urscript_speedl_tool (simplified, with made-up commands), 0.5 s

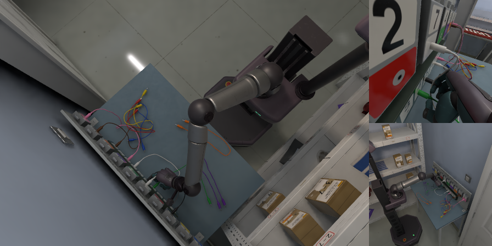R -126 1408 -79, -31 90 -29, -73 -4 68, 5, tips 18 32 107, 18 62 108, 6 43 72, -10 40 64, -21 39 58. Base. Camera 1497, 0 99 15, 100 0 0

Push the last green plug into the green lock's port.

speedl(in_tool([-0.165, -0.049, -0.155, 0.08, 0.02, -0.15]), a=5)
rq_move(231)
set_thumb([-0.001, 0.001, -0.003])
set_index([-0.002, -0.001, 0.000])
set_middle([0.000, 0.001, 0.002])
set_ring([0.000, 0.000, 0.000])
set_little([0.000, 0.000, 0.000])
set_base([-0.001, 0.000, 0.000])
